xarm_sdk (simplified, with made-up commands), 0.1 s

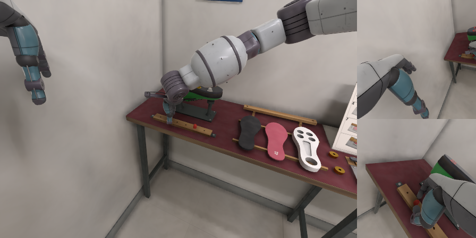R 686 -130 17, -1 -1 -100, 87 -50 0, 13, tips 24 34 133, 26 82 135, 9 54 93. L 537 270 335, 0 0 -100, -100 0 0, 119, tips 21 13 152, 30 -130 154, 6 -130 154. Base. Camera 86 195 497, 69 -43 -58, -50 -86 4
right.set_servo_cartesian([685.9, -130.4, 17.2, -179.8, 0.6, 60.1])
right.set_gripper_position(94)
right.move_thumb(23.9, 34.3, 133.2)
right.move_index(25.8, 82.0, 134.7)
right.move_middle(8.8, 53.9, 92.7)
left.set_servo_cartesian([537.5, 269.7, 335.4, 180.0, 0.0, -90.0])
left.set_gripper_position(850)
left.move_thumb(21.4, 13.5, 151.9)
left.move_index(29.9, -129.6, 153.6)
left.move_middle(5.8, -130.1, 154.5)
base.move(0.0, 0.0, 0.0)

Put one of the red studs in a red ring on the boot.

right.set_servo_cartesian([686.5, -130.3, 11.1, -179.9, 0.5, 60.1])
right.set_gripper_position(95)
right.move_thumb(23.8, 34.5, 132.8)
right.move_index(26.4, 82.1, 134.7)
right.move_middle(8.8, 54.2, 92.0)
left.set_servo_cartesian([537.1, 269.5, 335.8, 180.0, 0.0, -90.0])
base.move(-0.2, -0.1, 0.0)
